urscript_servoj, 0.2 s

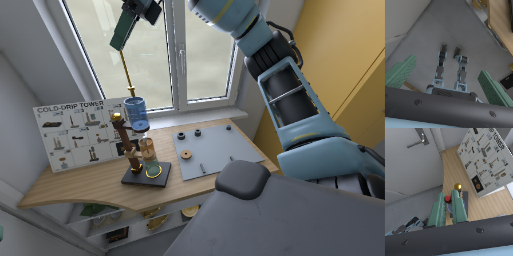R joints 147 47 -76 86 -66 88 -1, 522 -213 503, 41 50 -77, 77 -63 0, 11. L joints 130 27 -62 114 -62 114 -84, 350 105 351, 0 0 -100, 0 -100 0, 110. Torso joints 423. Base. Head -48 36. Camera 164 -65 517, 54 -60 -59, -74 -67 0
servoj([2.5678, 0.8279, -1.3230, 1.4985, -1.1436, 1.5328, -0.0156]) # right
rq_move(230) # right
servoj([2.2639, 0.4735, -1.0852, 1.9861, -1.0763, 1.9982, -1.4627]) # left
rq_move(0) # left
set_torso([0.423])
set_base([0.000, 0.000, 0.0000])
set_head([-0.8399, 0.6285])

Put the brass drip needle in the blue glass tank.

servoj([2.5299, 0.8696, -1.3201, 1.5678, -1.1589, 1.4825, -0.0069]) # right
rq_move(235) # right
servoj([2.2641, 0.4726, -1.0856, 1.9852, -1.0766, 1.9983, -1.4627]) # left
set_base([0.000, 0.000, -0.0003])
